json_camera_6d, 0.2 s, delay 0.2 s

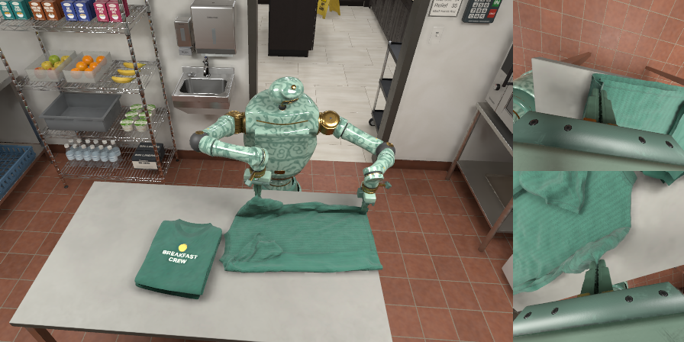R 7 99 1607, 2 75 66, -98 -13 17, 3. L 500 171 1679, 1 75 66, -8 66 -74, 2. Base. Camera 1297, 0 -75 -66
{"right": {"position": [0.007, 0.099, 1.607], "rotation": [-0.211, 0.647, -0.733, -0.977, -0.127, 0.169], "gripper": 0.003}, "left": {"position": [0.500, 0.171, 1.679], "rotation": [0.997, 0.050, -0.066, -0.083, 0.663, -0.744], "gripper": 0.002}, "base": [0.000, 0.000, 0.000]}

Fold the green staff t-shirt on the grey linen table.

{"right": {"position": [0.007, 0.099, 1.607], "rotation": [-0.210, 0.647, -0.733, -0.978, -0.127, 0.169], "gripper": 0.000}, "left": {"position": [0.500, 0.172, 1.678], "rotation": [0.997, 0.050, -0.067, -0.083, 0.663, -0.744], "gripper": 0.001}, "base": [0.036, 0.000, 0.002]}
